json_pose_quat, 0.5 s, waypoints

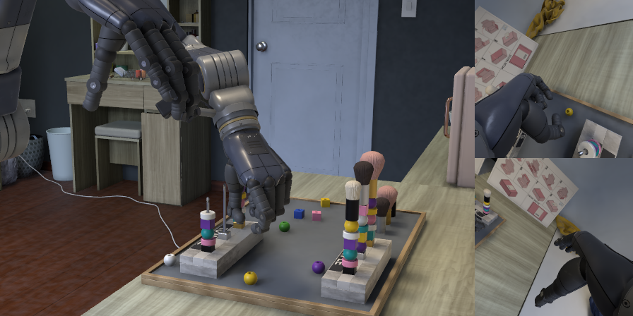R 460 -245 1098, 0 0 -100, 100 0 0, 96, tips 15 -12 123, 21 106 124, 4 106 125, -13 107 122, -28 104 102. L 494 -13 890, -1 0 -100, -78 63 1, 16, tips 17 -25 106, 17 -69 108, 6 -43 74, -10 -40 66, -22 -39 59. Base. Camera 822 -856 1198, -37 90 -22, 92 38 1
{"right": {"position": [0.460, -0.245, 1.098], "rotation": [0.000, -0.707, -0.707, 0.001], "gripper": 0.096, "thumb": [0.015, -0.012, 0.123], "index": [0.021, 0.106, 0.124], "middle": [0.004, 0.106, 0.125], "ring": [-0.013, 0.107, 0.122], "little": [-0.028, 0.104, 0.102]}, "left": {"position": [0.494, -0.013, 0.890], "rotation": [0.004, 0.429, -0.903, -0.003], "gripper": 0.016, "thumb": [0.017, -0.025, 0.106], "index": [0.017, -0.069, 0.108], "middle": [0.006, -0.043, 0.074], "ring": [-0.010, -0.040, 0.066], "little": [-0.022, -0.039, 0.059]}, "base": [0.000, 0.000, 0.000]}

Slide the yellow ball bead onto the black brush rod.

{"left": {"position": [0.501, -0.014, 0.808], "rotation": [0.001, 0.393, -0.919, 0.001], "gripper": 0.017, "little": [-0.022, -0.039, 0.060]}}
